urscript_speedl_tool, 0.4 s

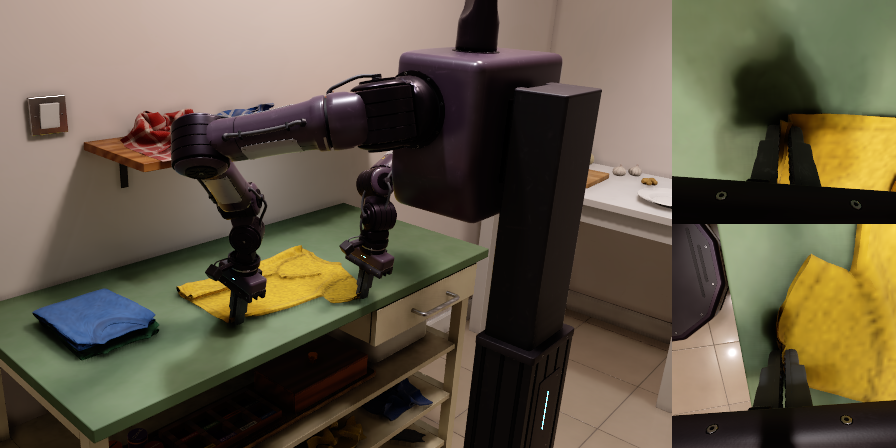R 93 698 1506, -12 99 11, -72 -17 67, 2. L -191 698 1353, -13 99 11, -72 -17 67, 8. Base. Camera 1492, 1 33 94, 100 -4 0

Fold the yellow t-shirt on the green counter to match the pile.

speedl(in_tool([0.001, 0.003, -0.004, 0.00, 0.00, 0.00]), a=5) # right
rq_move(251) # right
speedl(in_tool([0.000, 0.002, -0.002, 0.00, 0.00, 0.00]), a=5) # left
rq_move(248) # left
set_base([0.000, 0.000, 0.000])
